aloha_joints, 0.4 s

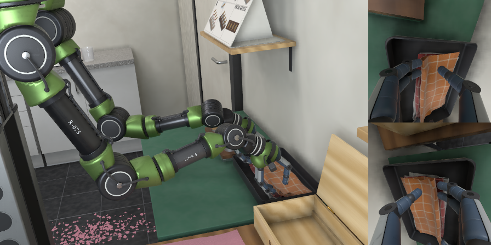R joints -11 16 85 -16 -42 -162, 695 -128 55, 34 -1 -94, -94 2 -34, 30, tips 0 -24 145, 12 23 147, -12 23 146. L joints -17 17 82 -21 -42 -156, 696 79 53, 34 0 -94, 94 -1 34, 31, tips 0 25 145, 12 -23 147, -12 -23 146. Torso joints 627. Base. Camera 281 -1095 695, 14 92 -37, 98 -19 -10
[-0.289, 0.302, 1.434, -0.362, -0.741, -2.724, 0.25, 0.000, 0.025, 0.145, 0.012, -0.023, 0.147, -0.012, -0.023, 0.146, -0.200, 0.272, 1.482, -0.281, -0.741, -2.819, 0.24, 0.000, -0.024, 0.145, 0.012, 0.023, 0.147, -0.012, 0.023, 0.146, 0.627, 0.000, 0.000, 0.000]

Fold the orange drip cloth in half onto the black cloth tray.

[-0.288, 0.294, 1.491, -0.328, -0.808, -2.756, 0.25, 0.000, 0.025, 0.145, 0.012, -0.023, 0.147, -0.012, -0.025, 0.146, -0.206, 0.265, 1.536, -0.271, -0.815, -2.833, 0.24, 0.000, -0.024, 0.145, 0.012, 0.023, 0.146, -0.012, 0.023, 0.146, 0.627, 0.000, 0.000, 0.000]
